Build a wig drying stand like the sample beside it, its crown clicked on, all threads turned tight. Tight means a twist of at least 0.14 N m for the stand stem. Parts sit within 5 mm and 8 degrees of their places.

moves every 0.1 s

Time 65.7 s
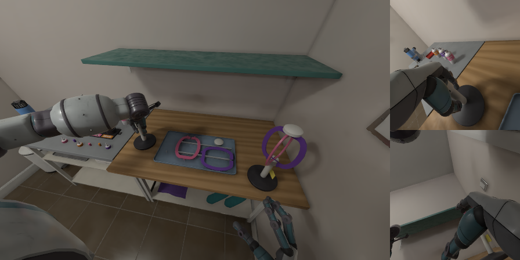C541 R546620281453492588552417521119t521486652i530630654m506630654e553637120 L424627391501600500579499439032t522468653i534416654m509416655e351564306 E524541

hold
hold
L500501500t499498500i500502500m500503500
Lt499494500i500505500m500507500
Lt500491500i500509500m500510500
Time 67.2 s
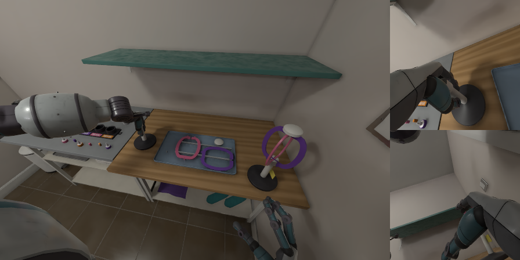C541 R546620282453492588552417520119t521486652i530630654m506630654e554637121 L424628392498600499516499401014t522459653i534423654m509427654e341545294 E524541

L500498501500543498500t502476491
L500498501500538498500
L500498501500534498500
L501498501500530499500t502478492
L501498501500528499500
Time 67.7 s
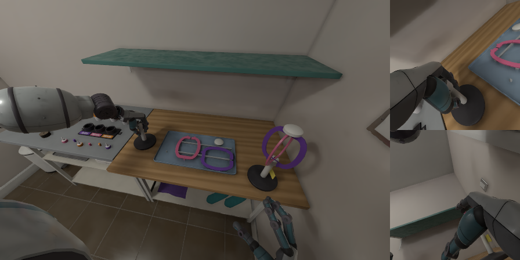C541 R546620282453492588552417520119t521486652i530630654m506630654e554637120 L424628392499600499452499412014t521459652i534423654m508427653e339535289 E524541

L500498501500527500500
L500498501500528500500i498512496m500507497
L500498501500529500500
L501498501499529500500t502479493
L501498501499531500500
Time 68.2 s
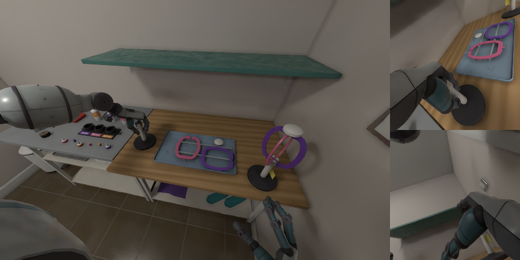C541 R546620282453492588552417520119t521486652i530630654m506630654e554637120 L424628392499600500416499445014t521459652i534423654m508427653e340540291 E524541

L501498501499537500500i498511496
L501499500499542500500
L501499500499548500500e522541531
L502499499498552501500
L502499499498556502500i498512496
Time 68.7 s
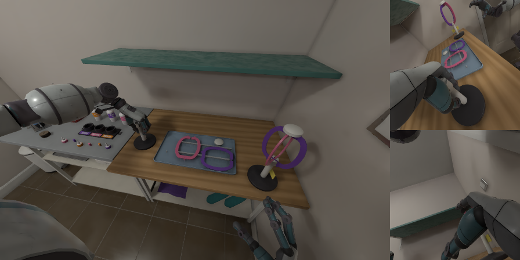C541 R546620281453492588552417521119t521486652i530630654m506630654e554637120 L424627393501600501401501516014t521459652i534422654m508427654e348557303 E524541

L502499498498557502500
L502499498499551502500
L502499498499542502500
L501499498499527502500e521508519
hold
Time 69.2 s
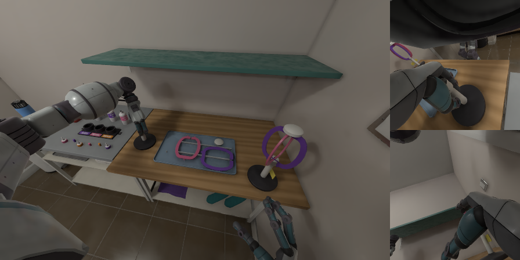C541 R546620281453492588552417521119t521486652i530630654m506630654e553637120 L424627393501600501441500581014t521460653i534423654m508428653e363571318 E524541

L500499497499503502500
hold
L500499498
Lt501485495i499508497m500504498
Lt500497499i500502499m500501499
Lt500501500i500499500m500499500
L500499498499499501500
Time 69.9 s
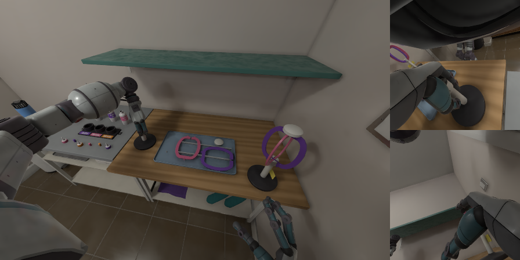C541 R546620282453492588552417521119t521486652i530630654m506630654e553637120 L425628393501600500444500583016t521462653i534423654m508427653e364571319 E524541

L499499498499496501500t500500499i500499500m500499500
L499500499500489501500t500500499i500498500m500498500
L499500499500479501500t500502500i500496500m500495500
L498500499500464501500t501505500i500494500m500490500
L497500500500452500500t501506501m500492501
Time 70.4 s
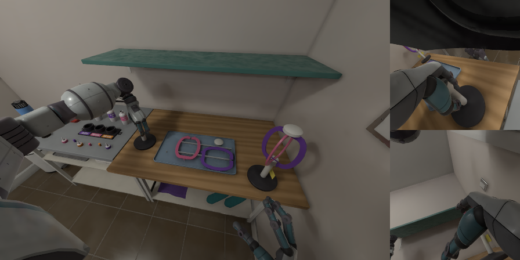C541 R546620282453492588552417521119t521486652i530630654m506630654e553637120 L425628392499600499423500563025t520465653i534418654m508421653e359569314 E524541

L497499500501446500500m501495501
L498499500501445500500t500501501m501498501
L498499500502446499500
L499499500502449499500t500499500i499500501
L499499499502457499500
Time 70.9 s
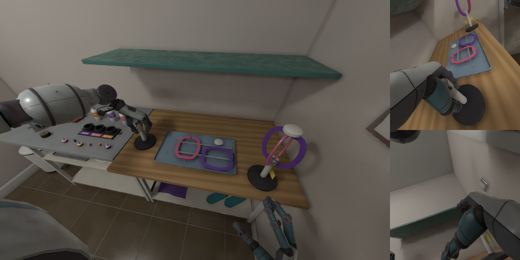C541 R546620282453492588552417520119t521486652i530630654m506630654e554637121 L424628393498600499403498476032t521469654i534416654m509416655e343549296 E524541

L500500498501464499500
L499501499501468499500
L500500499501469499500
L500500498501471499500e495486490
L501500498501472500500
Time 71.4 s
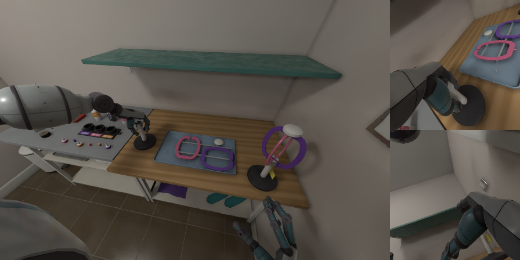C541 R546620282453492588552417520119t521486652i530630654m506630654e553637121 L423628392499600498432498427032t521468654i533416655m509416655e339537290 E524541

L501500499501472500500
L500501498501471501500
L500500499501470501500
L501500499501468501500
L501500500501465500500
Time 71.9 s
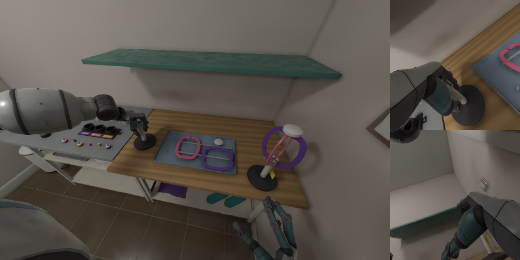C541 R546620282453492588552417520119t521486652i530630654m506630654e553637121 L424628392500600499477499403032t521468654i533416655m509416655e339538289 E524541

L500501500500458501500
L500501500500451501500
L501501500500447502500
L501501500500447502500
L501501499500454502500
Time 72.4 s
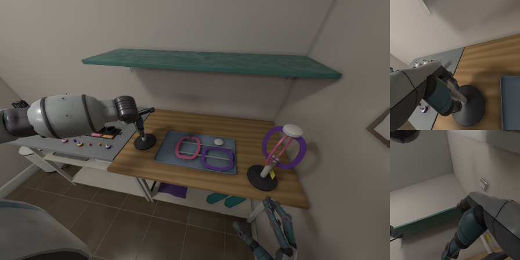C541 R546620282453492588552417520119t521486652i530630654m506630654e553637121 L424628392502600500557499418032t521468654i533416655m509416655e346556300 E524541

L501501499500465502500
L500501499499480503500
L500500499
hold
hold
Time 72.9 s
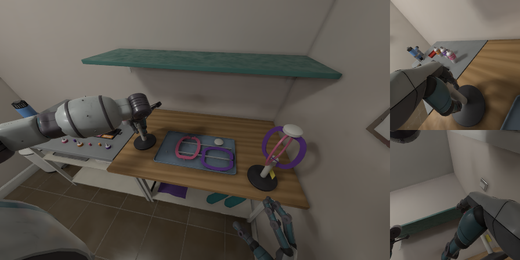C541 R546620282453492588552417520119t521486652i530630654m506630654e553637120 L424628392500600500580500440032t521468654i533416655m509416655e353567307 E524541

L500501500500500500500
hold
L500500500t500499500i500502500m500501500
Lt500495500i500505500m500504500
L501500500t500492500i500506500m500508500
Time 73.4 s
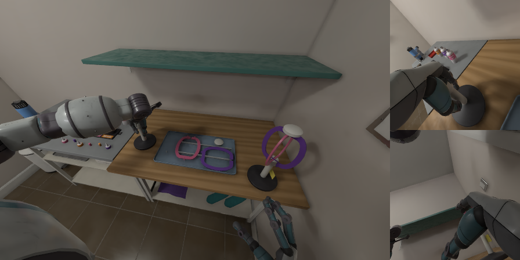C541 R546620282453492588552417520119t521486652i530630654m506630654e553637120 L424628392500600500580500440029t521467654i533418655m509417655e353567307 E524541

L501500500500501500500t500493500i500506500m500505500
L501500500t500495500i500507500m500505500
L501500500500501500500t500499499i500502499m500501499
L501500500500501500500t501488496i499507497m499506497
L501500500500504500500t502477492i498511495m499509495
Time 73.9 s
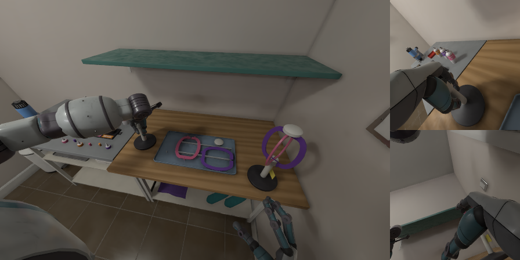C541 R546620282453492588552417520119t521486652i530630654m506630654e554637120 L424628392500600500579500439017t521461653i534422655m509424654e353567307 E524541

L501500500500509500500t503473490i498515495m499512495
L500499501500522500500t503477492i498513496m500509497
L499499501500539499500t503482495i499511497m500507498
L499499501500552499500t503480493m500508497
L500499500500556499500t504477492i498512496m499509496
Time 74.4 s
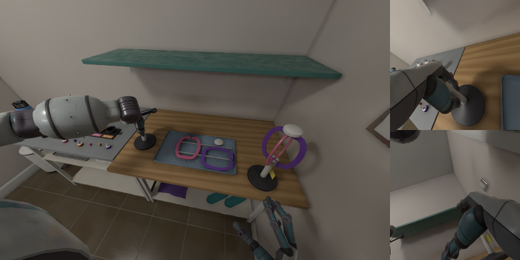C541 R546620282453492588552417520119t521486652i530630654m506630654e554637121 L424628392499600499550500414015t521460653i534423654m509425653e344554298 E524541

L500498501500552499500t504475491i498513496m499510496
L500498501500545498500t504473490i497515495m499511495
L501498501500540498500t504474491m500511496
L501498501500535498500m500510496e495487490
L501498501501531498500t504475491i498514495
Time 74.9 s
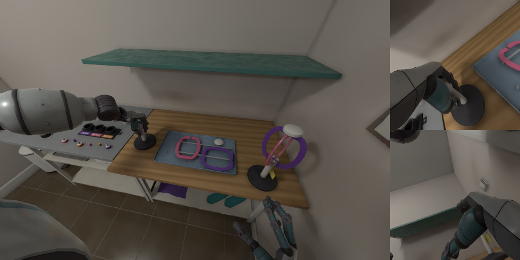C541 R546620282453492588552417520119t521486652i530630654m506630654e554637120 L424628392498600499466499406014t521460653i533424654m508426653e339537289 E524541

L501498501500528499500
L501498501500527500500t504476492i498513496m500509496
L501498502500528500500i498512496
L501498502500528499500t504477492m500508496
L501498502500528499500m500508497
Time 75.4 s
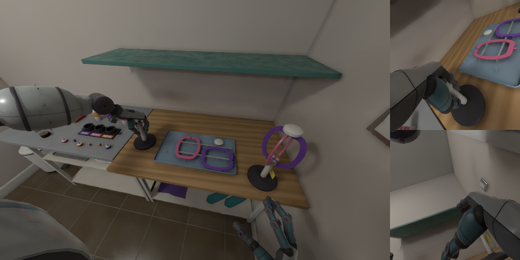C541 R546620282453492588552417520119t521486652i530630654m506630654e554637120 L424628392499600501425500434014t521460653i534424654m509426653e339538290 E524541

L501498501499529500500t503478493m499507497
L502498501499533500500i498511496
L502499501499538500500
L502499501499543500500t502479493m500506497
L502499501499549501500
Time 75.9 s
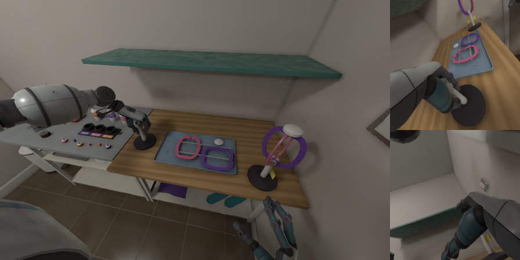C541 R546620282453492588552417520119t521486652i530630654m506630654e554637120 L424628393500600501401501489014t522460653i534424655m508427653e344551298 E524541

L503499500499554501500
L503500499498556501500e539544541
L503500499498554501500
L503499499498547502500t502478493i497512496
L503499498499537502500
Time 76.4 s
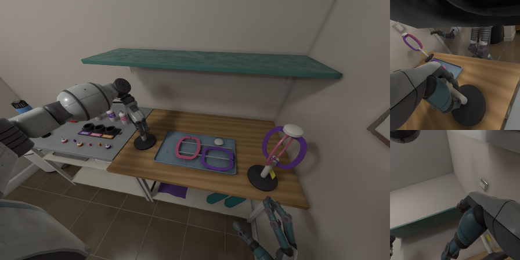C541 R546620281453492588552417521119t521486652i530630654m506630654e553637120 L425628393502600501430501571014t522460653i534424654m509427653e360570315 E524541

L502499498499521502500
hold
hold
Lt500478493i498512496m500505498
Lt500489497i499506498m500502499
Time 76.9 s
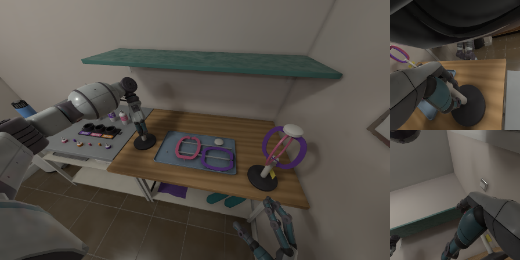C541 R546620281453492588552417520119t521486652i530630654m506630654e554637120 L425628393501600501444500583014t523460653i533424655m509427653e365572318 E524541

Lt501500500i500499500m499500500
L501500499499499502500t500501500m500499500
L501500499499497502500i500499500
L500500499499491501500t499500500i500499500m501498500
L499500499500482500500i500498500m500498500
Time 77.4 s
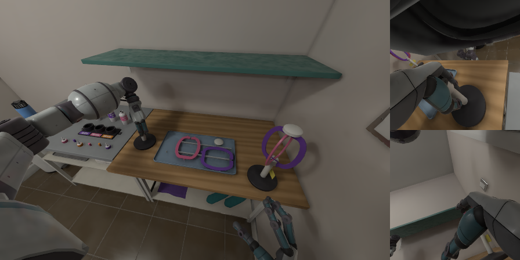C541 R546620282453492588552417520119t521486652i530630654m506630654e553637120 L425628393500600500439500579019t523464654i534422655m509426653e364572318 E524541

L499500499500467500500t499503499i500495500m500494500e475484479
L498500500500454500500t499506499i500495500m500492501
L497499500500446500500i500496500m500492501
L497498499501445500500t500503500
L498498499501446499500
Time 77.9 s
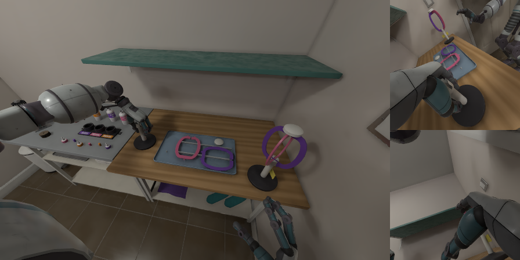C541 R546620281453492588552417520119t521486652i530630654m506630654e554637120 L425628393498600499401499516032t521469653i534416655m509417654e349559304 E524541

L499499499501449499500t500499500
L499499499501455498500
L500499499502463498500
L499500499502467499500
L500501498501469500500
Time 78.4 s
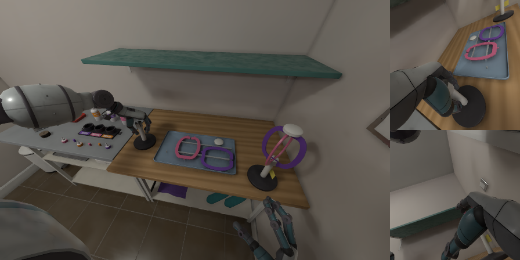C541 R546620282453492588552417520119t521486652i530630654m506630654e553637120 L424627393500600499417499444032t522468653i534416655m509416654e340541291 E524541

L500500498500471500500
L501500498500473499500
L500500499501473500500
L500501499501472500500
L500500499500470500500
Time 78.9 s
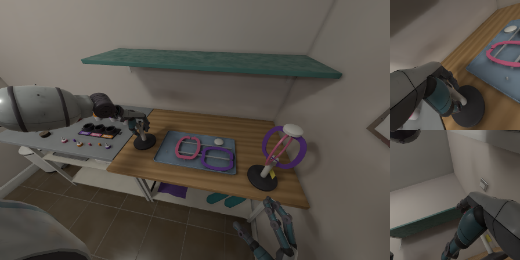C541 R546620282453492588552417520119t521486652i530630654m506630654e553637120 L424627392500600499454499411032t522468653i534416655m509416654e339535289 E524541

L501500499500469500500
L501500500501467501500
L500500500500461501500
L500501500500453501500
L500501500500448501500e518549528
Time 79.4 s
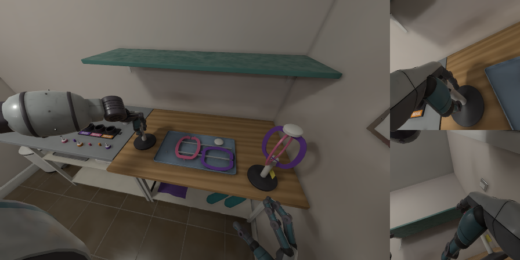C541 R546620282453492588552417520119t521486652i530630654m506630654e553637121 L424627392501600499517499401032t522468653i534416655m509416654e341544293 E524541

L501501500500446502500
L502500500500452502500
L502501498499461502500
L500500499499475502500
hold
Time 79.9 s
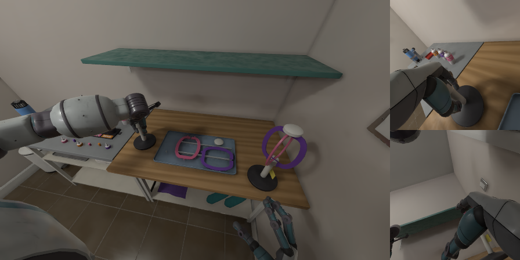C541 R546620281453492588552417521119t521486652i530630654m506630654e553637120 L424627392501600501579499439032t522468653i534416655m509416654e351565306 E524541

L500501499
hold
hold
hold
Lt500499500i500503500m500502500
